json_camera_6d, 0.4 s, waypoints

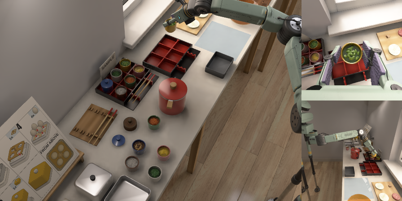R 93 -364 1578, -48 9 87, 70 -56 44, 54. Base. Camera 1247, 1 -61 -79
{"arm": {"position": [0.093, -0.364, 1.578], "rotation": [-0.529, -0.824, -0.200, 0.703, -0.558, 0.441], "gripper": 0.054}, "base": [0.000, 0.000, 0.000]}

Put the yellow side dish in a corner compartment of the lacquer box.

{"arm": {"position": [0.093, -0.389, 1.666], "rotation": [-0.469, -0.865, -0.181, 0.770, -0.500, 0.395], "gripper": 0.046}, "base": [0.000, 0.000, 0.000]}
